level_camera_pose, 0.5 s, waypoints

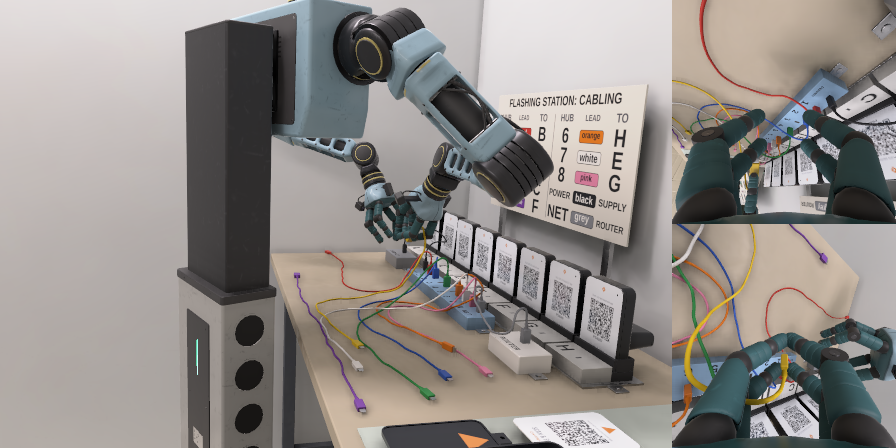R 173 251 1282, -32 80 51, -36 -60 72, 0, tips 19 -2 131, 19 7 133, -19 9 130, -19 -9 131. L 152 281 1418, 32 85 -41, 77 1 63, 38, tips 18 27 131, 19 -27 131, -19 -27 131, -19 27 131. Base. Camera 407, 1 18 98, 100 -3 0
R543563570468580551464440572000t500500500i500500500m500500500r500500500 L538570605532585459577501563038t500500500i500500500m500500500r500500500 B500500500

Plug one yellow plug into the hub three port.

R550563575490597521472477593000t500517490i500472482m500477487r500525486 L540574612533587463575500566038r500501500
